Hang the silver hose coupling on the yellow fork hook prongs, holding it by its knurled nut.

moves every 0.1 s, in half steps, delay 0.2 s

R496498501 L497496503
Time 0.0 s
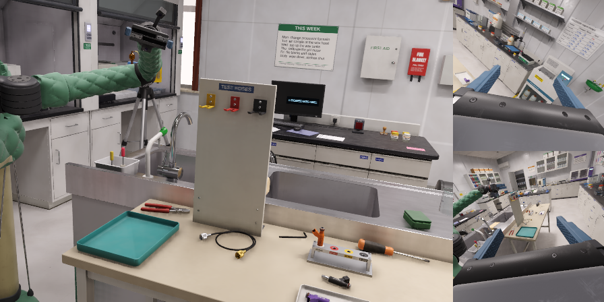C515 R265510472600507502503497400110e140608455 L444496528519507402405478479110e405532698

hold
L496496501
L498498499
L498500499502500501500
L499500498
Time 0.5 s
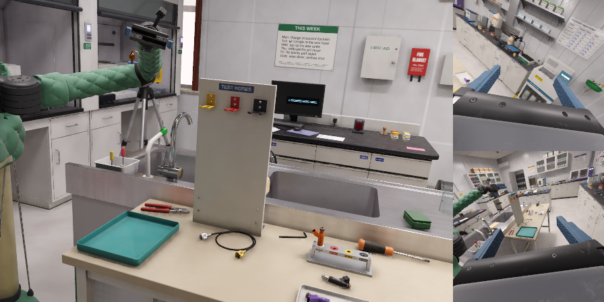C515 R265510472600507502503497400110e140608455 L444496528519507402405478479110e405532698

L499500498503498503500
L501502498503498503500
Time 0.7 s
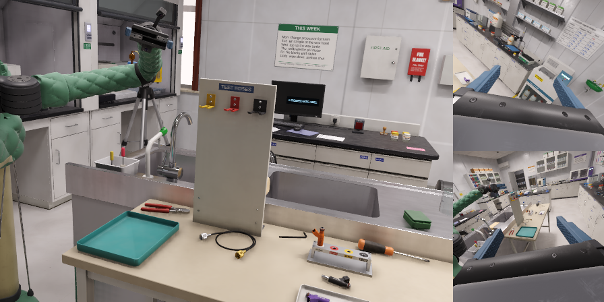C515 R265510472600507502503497400110e140608455 L444496527519508402405478479110e405531698

L501502496503498503500
L502504493504498505500
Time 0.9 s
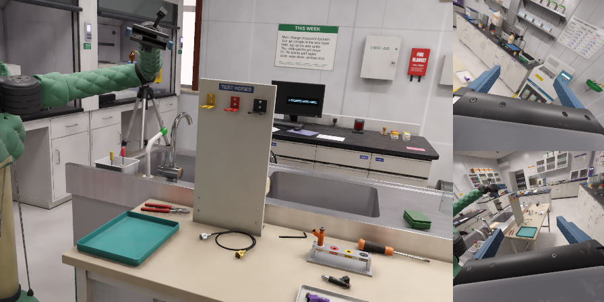C515 R266510472600507502503497400110e140608455 L445497527520509402405477479110e405530697

L504506493505498505500
L504506493505498505500
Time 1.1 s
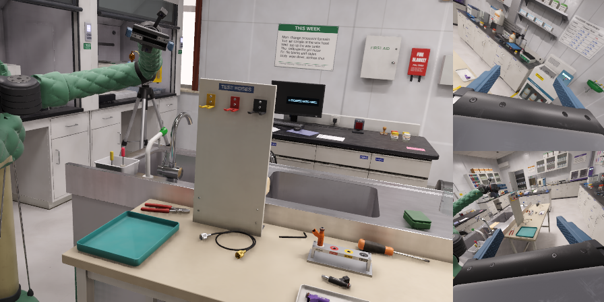C515 R265510472600507502503497400110e140608455 L445497526520511403406476478110e405529697

L506506492506498507500
L506508492509498508500
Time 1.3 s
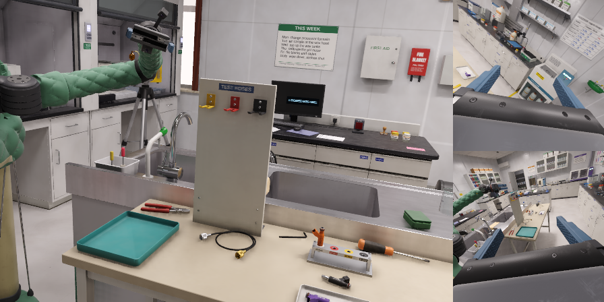C515 R265510472600507502503497400110e140608455 L446498525521513403406474476110e406527696

L507510490509496508500
L507512488509496508500
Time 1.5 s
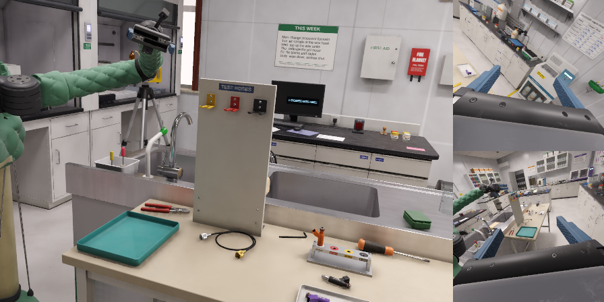C515 R266510472600507502503497400110e140608455 L447499524521516404407473475110e406526695

L507510488509496508500e509470481
L507512488509496508500
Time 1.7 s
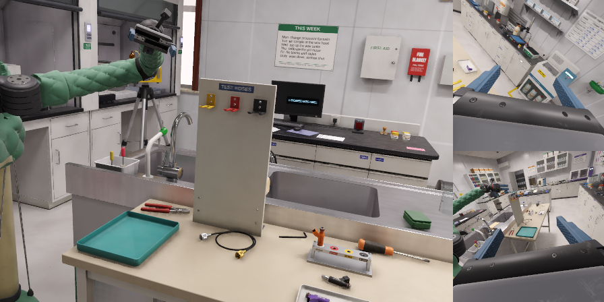C515 R266510472600507502503497400110e140608455 L448501523522520404408470473110e407524694

L509514487509494508500
L511516487509494510500
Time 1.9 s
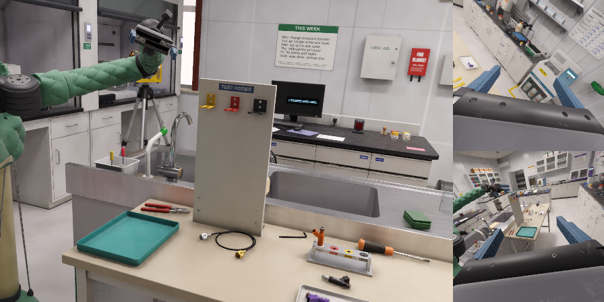C515 R266510472600507502503497400110e140608455 L449502521522523405410468471110e407521692

L510516485509494510500
L510518485510494512500
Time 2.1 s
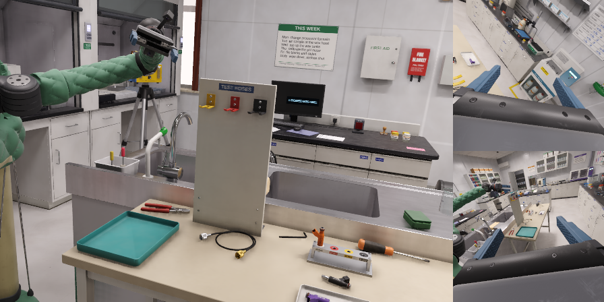C515 R265510472600507502503497400110e140608455 L451505519524528407412466467110e408517689

L510518483512494511500e515470471
L510520483512492511500
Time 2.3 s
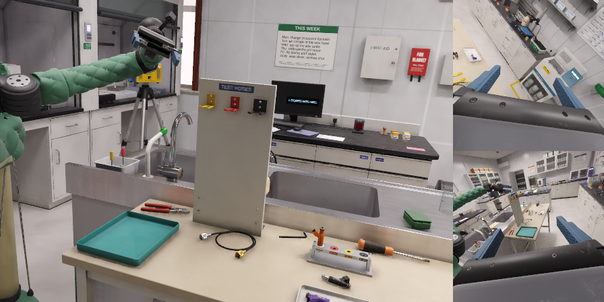C515 R265510472600507502503497400110e140608455 L452507518524531408413464465110e409515688

L510522483512492511500
L512524482510490512500
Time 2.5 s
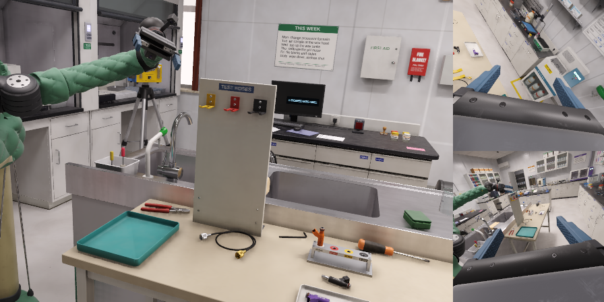C515 R266510472600507502503497400110e140608455 L453509516525536410416462461110e410513686

L513524482512490511500
L514524484512490511500
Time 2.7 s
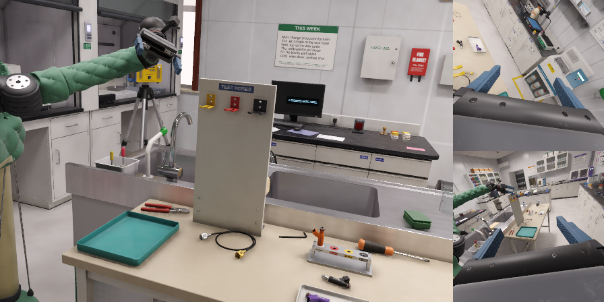C515 R265510472600507502503497400110e140608455 L455512513526541413419460457110e411509683

L512526484512490513500e518474460
L512528482512488513500
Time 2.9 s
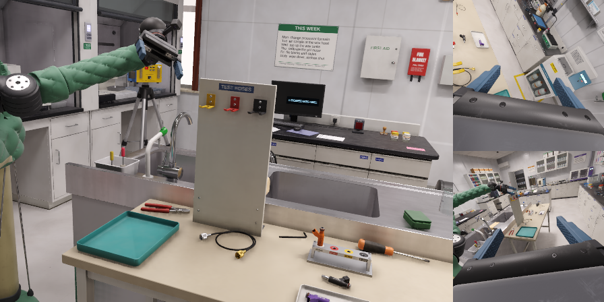C515 R265510472600507502503497400110e140608455 L457515511527546416422459452110e412507680

L512530482512488513500
L513532482512488511500
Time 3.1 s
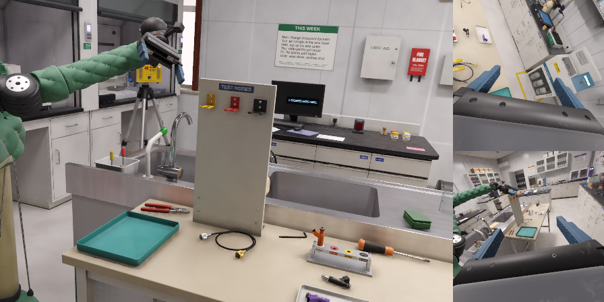C515 R266510472600507502503497400110e140608455 L459519509528553420428457446110e414502674

L513532482512486511500
L513534482512486511500
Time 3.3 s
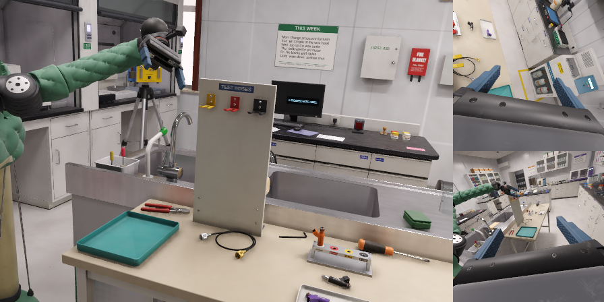C515 R265510472600507502503497400110e140608455 L460522507529556423431456442110e415501673

L512534482512486511500
L512536484512484511500
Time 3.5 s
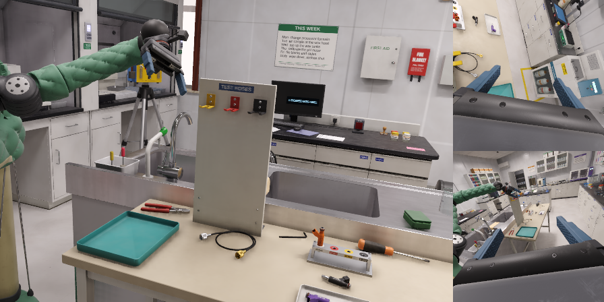C515 R265510472600507502503497400110e140608455 L462526505530561427436456437110e417499668

L512536484512484511500
L512536484510484512500
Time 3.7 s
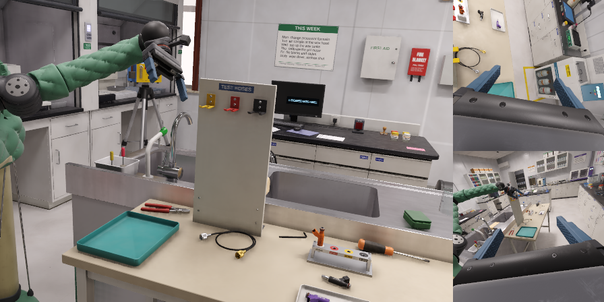C515 R266510472600507502503497400110e140608455 L464530502531565431441456432110e418498664

L513538486512482511500
L513542486512482511500
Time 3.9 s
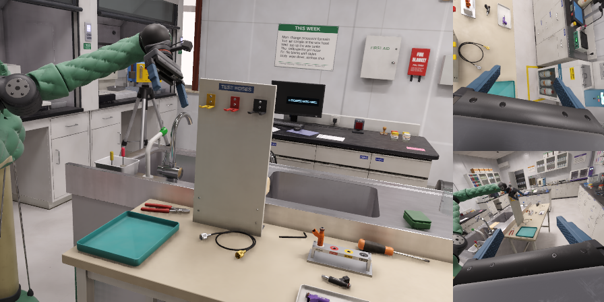C515 R266510472600507502503497400110e140608455 L465534500532570436448457426110e420496660

L513542486511482509500
L511542488511482509500e523502448
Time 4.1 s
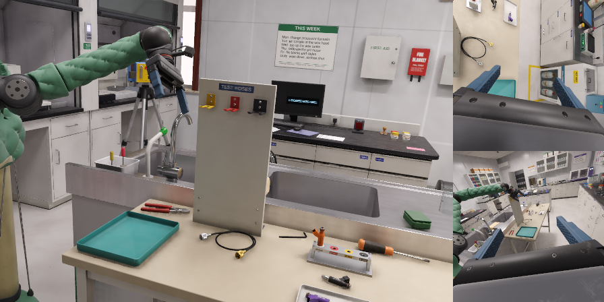C515 R266510472600507502503497400110e140608455 L467540498533575443457458420110e422494653

L510542491511482509500e524506447
L512544490509482510500e524508447
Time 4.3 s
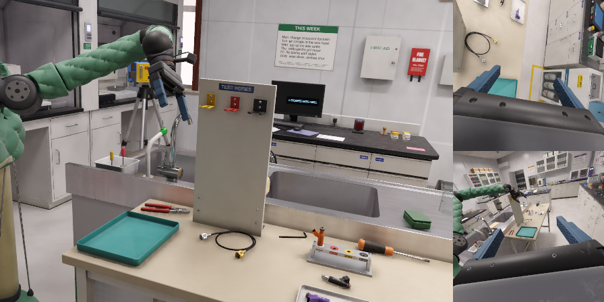C515 R266510472600507502503497400110e140608455 L469544497534578447462460417110e423493650

L512544490510480507500e522504446
L510546493510480507500e521506444
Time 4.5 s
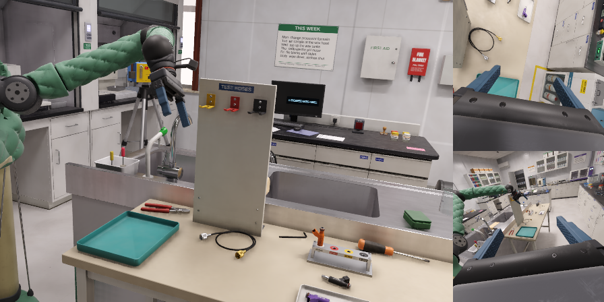C515 R265510471600507502503497400110e140608455 L470549495534581453469462413110e425494646

L509544493510480507500e520508446
L509546495510480505500e521510448
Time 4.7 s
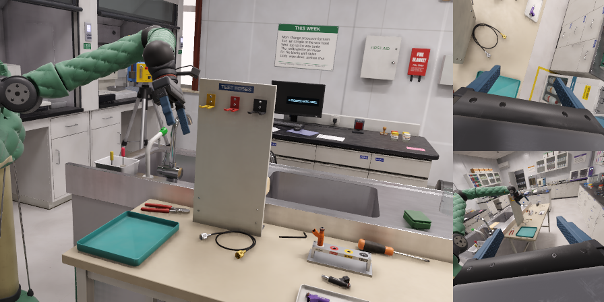C515 R266510472600507502503497400110e140608455 L472554494535584458477464409110e427494641

L510546497510480505500e521514448
L510544499508480506500e519512449
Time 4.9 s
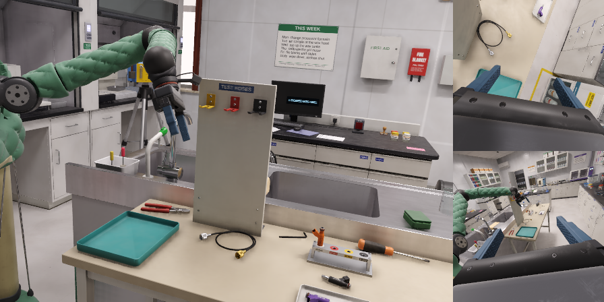C515 R266510471600507502503497400110e140608455 L473560493535587464485467407110e429495636

L508548500510480505500e517514449
L509546502509480504500e517514449
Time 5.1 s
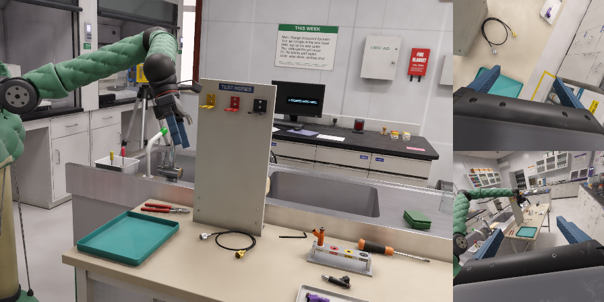C515 R265510471600507502503497400110e140608455 L475565492536588470493471405110e431496632

L509546502509480504500e517518451
L507544504509480502500e515514452
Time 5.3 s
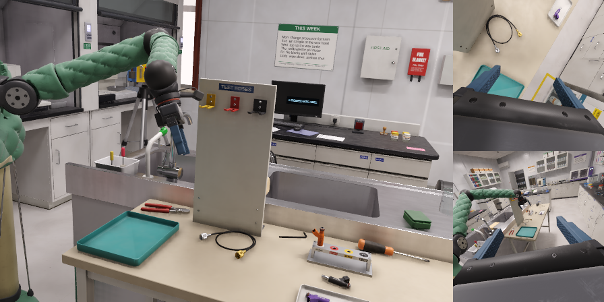C515 R266510472600507502503497400110e140608455 L476571492536590476501474403110e432497628

L506544507509480502500e513514452
L506542507507480502500e512514455
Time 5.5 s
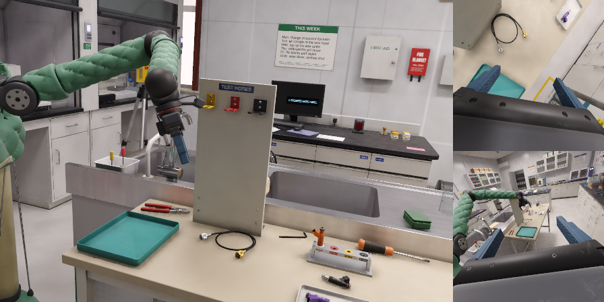C515 R266510471600507502503497400110e140607455 L477576492536592482509478403110e434499624

L506544507507480502500e512516455
L507544509509482502500e512518455
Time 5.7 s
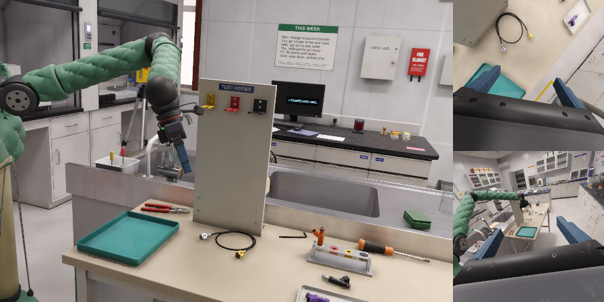C515 R266510471600507502503497400110e140608455 L478581492537592488516481403110e435501621

L507540510508482500500e513520457
L505538511506482500500e511518459
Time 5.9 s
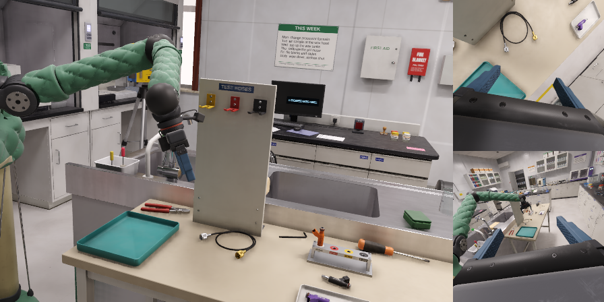C515 R265510472600507502503497400110e140608455 L480588493536593495525485404110e437504616

L503538512506482500500e509514460
L504538513506482500500e509518460
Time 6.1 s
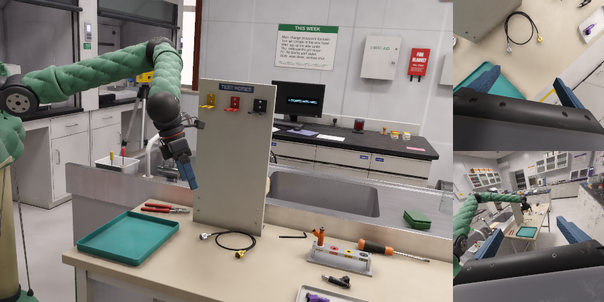C515 R266510471600507502503497400110e140608455 L480592494536593499530487406110e438506615

L504534513506484498500e508516462
L504534513508484498500e507516460
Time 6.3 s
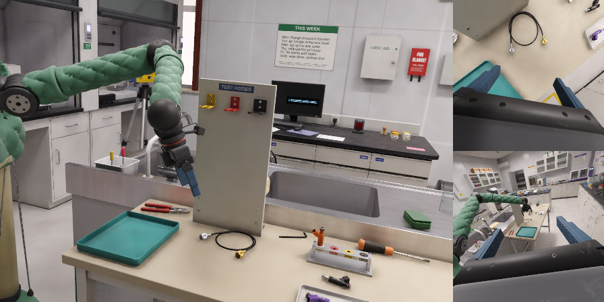C515 R266510472600507502503497400110e140607455 L481596495536593504537490408110e439508613

L504532513506484498500e506514463
L504532513506486498500e507516465
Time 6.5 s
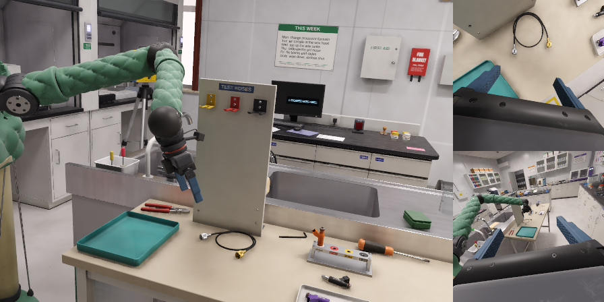C515 R265510472600507502503497400110e140608455 L482601496536593508542492410110e439510611

L502528514506486498500e505514467
L502526514506486498500e505512465
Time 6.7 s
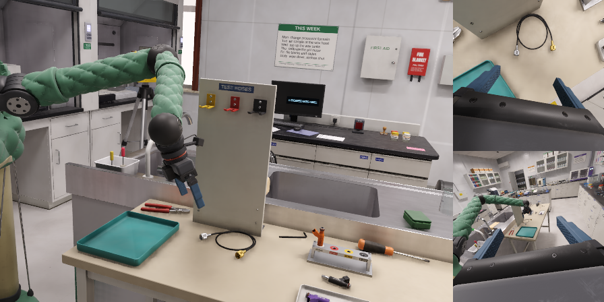C515 R265510472600507502503497400110e140608455 L483605497536593513548494412110e440512608

L502524514506488498500e504512470
L502524514506488498500e504512470
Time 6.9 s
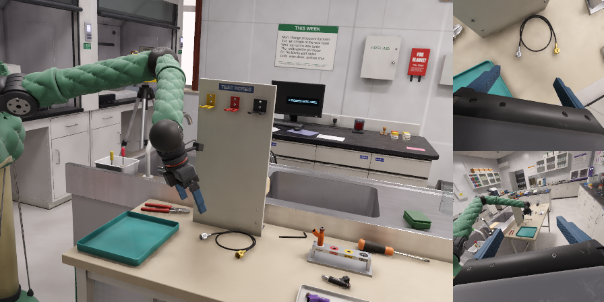C515 R266510472600507502503497400110e140607455 L483609498535592517552495415110e441514607

L502522514505488496500e504512470
L502520514503490497500e503510474
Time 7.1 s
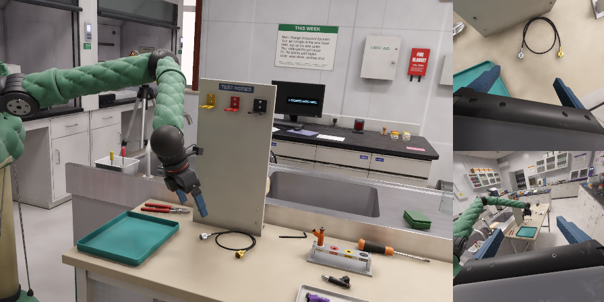C515 R266510472600507502503497400110e140607455 L484612500535591520556497417110e441516605

L499516513504492499500e502508472
L499516513504492499500e502508472
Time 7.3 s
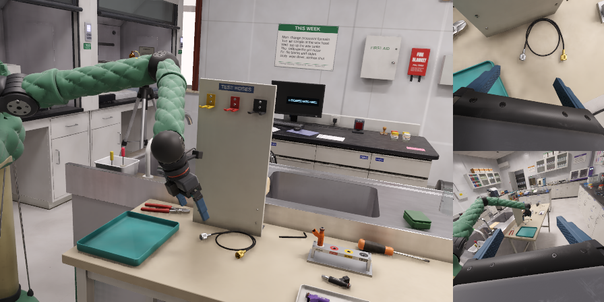C515 R265510472600507502503497400110e140607455 L484615501535591524560498420110e442518604

L499514511503492497500e502508477
L499512511503492497500e501508475
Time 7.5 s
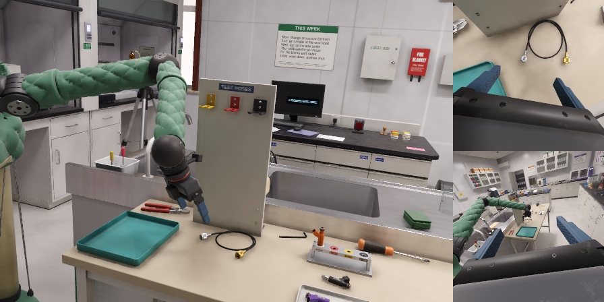C515 R266510472600507502503497400110e140607455 L485617502534590526562499422110e442519604

L501508510502494499500e501504475
L500508508502494499500e501504475
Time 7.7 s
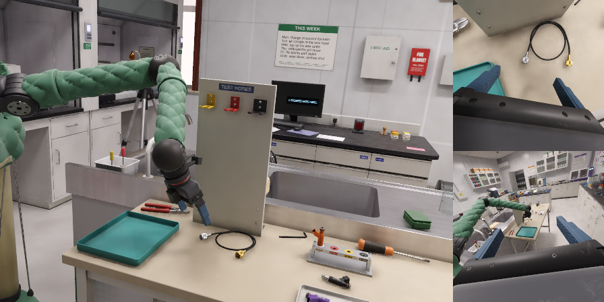C515 R265510472600507502503497400110e139607455 L485619503534589528565499424110e443520603

L498506509
L498504509501496498500
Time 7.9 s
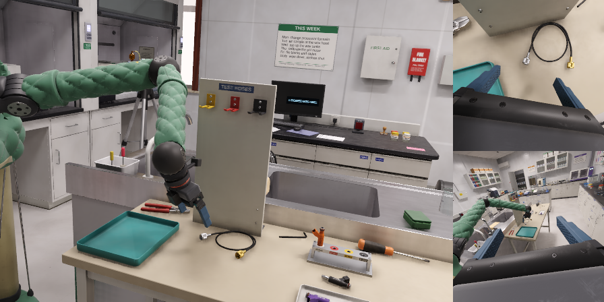C515 R266510471600507502503497400110e140607455 L485621504534589530567500425110e443521602

L500500506
hold
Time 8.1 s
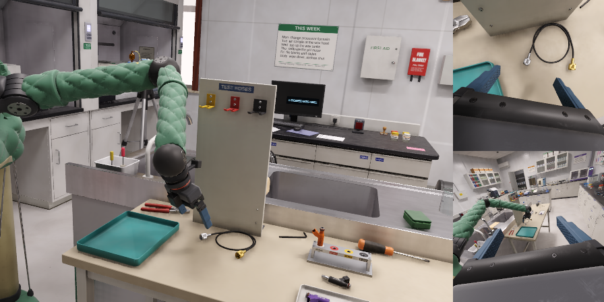C515 R266510472600507502503497400110e140608455 L485622504534589531568500426110e443522602

hold
hold
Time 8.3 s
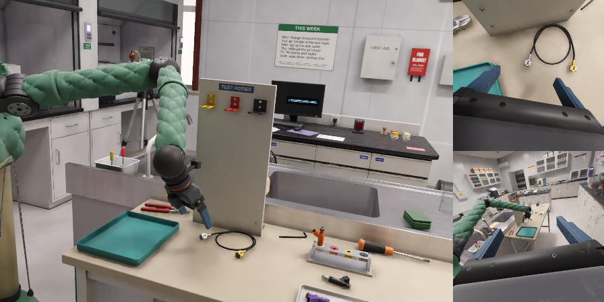C515 R266510472600507502503497400110e140607455 L485622505534588532569500427110e443522602

L497496503
hold
L497494503
L495492505
hold
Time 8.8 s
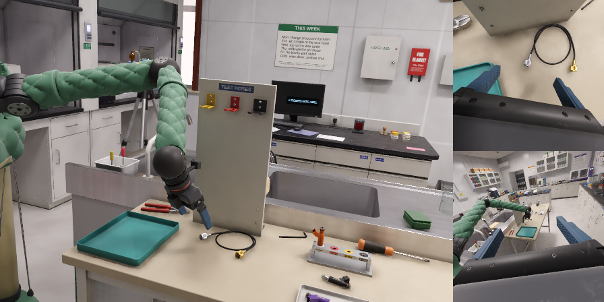C515 R266510472600507502503497400110e140607455 L485623505534588532569500427110e443522602

L497494503
hold
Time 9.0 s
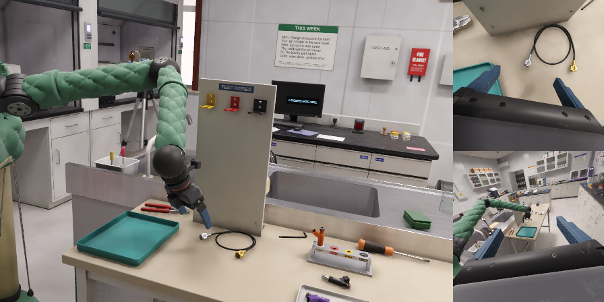C515 R266510472600507502503497400110e140607455 L485622505534588532569500427110e443522602

hold
L500504506500502500460
L503516510500506500460
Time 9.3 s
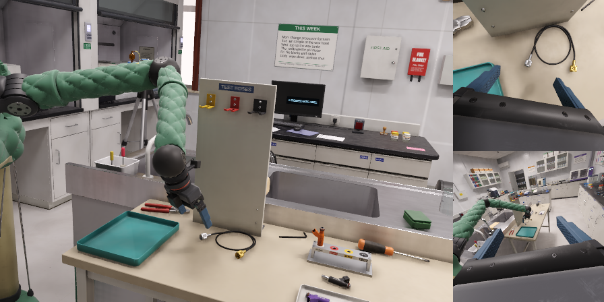C515 R265510472600507502503497400110e140607455 L485622505534588532569500427110e443522602

L509536516502512499460e504518491
L512548521502518499460
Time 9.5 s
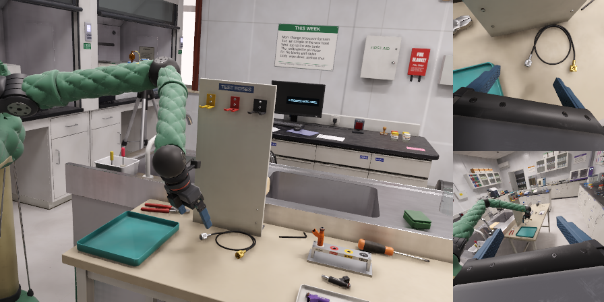C515 R265510471600507502503497400110e140607455 L485623506534588532568500427109e443523603

L514552521500518500464
L513544517500514500500
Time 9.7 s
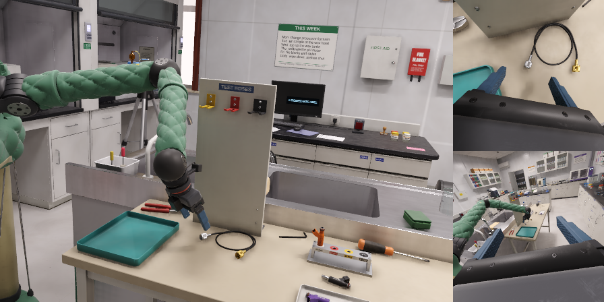C515 R265510472600507502503497400110e140607455 L486627507536588531565500424078e444525603

L511534516500508500500
L507522510
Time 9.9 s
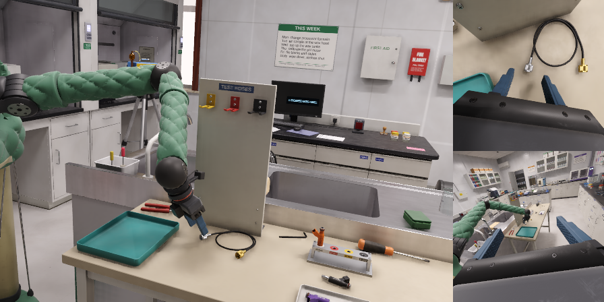C515 R266510472600507502503497400110e140607455 L488633509538588529560501420046e444527605

L504512507
L504504505
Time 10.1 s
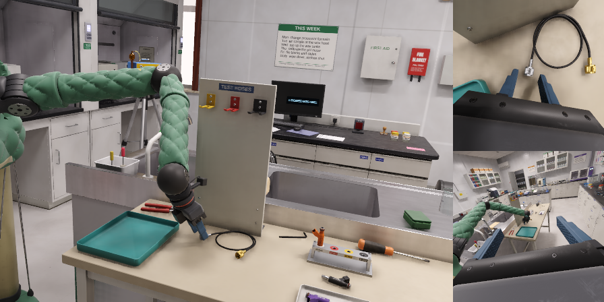C515 R266510472600507502503497400110e140608455 L490638511538588528557501418042e444529605

L501500504
hold
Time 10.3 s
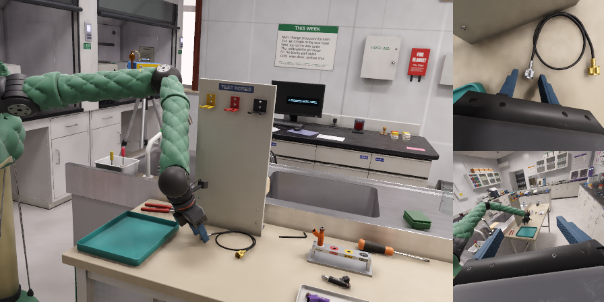C515 R265510472600507502503497400110e140608455 L490640511538588527557501418042e444529605

hold
hold
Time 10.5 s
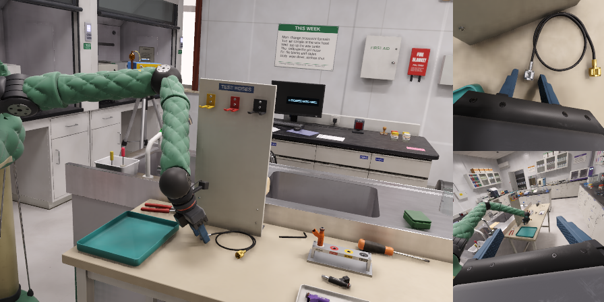C515 R266510472600507502503497400110e140608455 L491640511538588527557501418042e444529605

hold
hold
L499494502
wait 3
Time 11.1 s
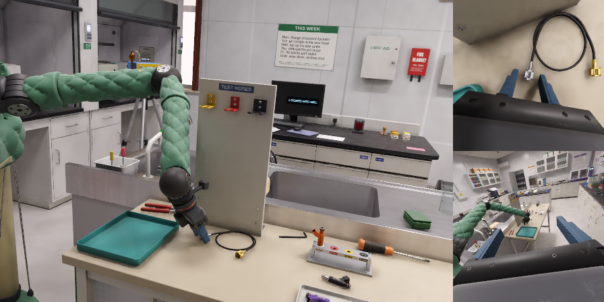C515 R266510472600507502503497400110e140608455 L491640511538588527557501418042e444529605

L498494501499500498460
L498494501499500498460
L497494503500500500460
L497496503500500500475
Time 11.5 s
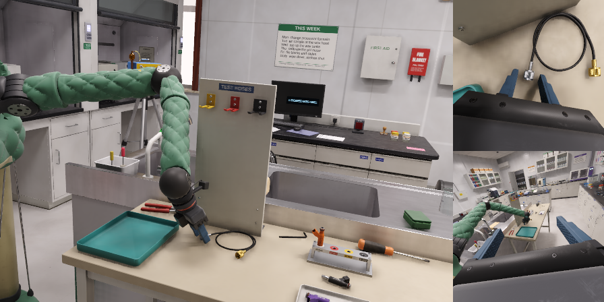C515 R266510472600507502503497400110e140608455 L491640511539588527557500418042e444529605

hold
hold
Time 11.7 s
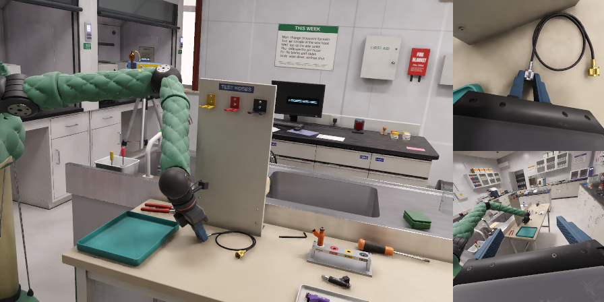C515 R265510472600507502503497400110e140608455 L491640511539588527557500418019e444529605

L499482502501502502500
L499458502502506501500
